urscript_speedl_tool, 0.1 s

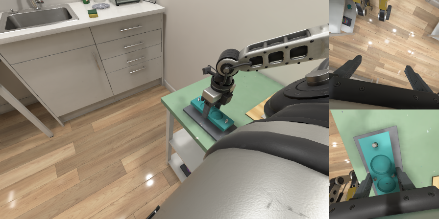R 183 433 373, 0 100 0, 81 0 58, 58. L -355 127 23, 0 100 0, -74 0 -67, 110. Base. Head -42 49. Camera 489, 0 75 66, 100 0 0

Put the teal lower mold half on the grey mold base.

speedl(in_tool([0.001, 0.001, 0.024, 0.00, 0.00, 0.00]), a=5) # right
rq_move(145) # right
speedl(in_tool([0.000, 0.000, 0.000, 0.00, 0.00, 0.00]), a=5) # left
rq_move(0) # left
set_base([0.000, 0.000, 0.00])
set_head([0.00, 0.00])
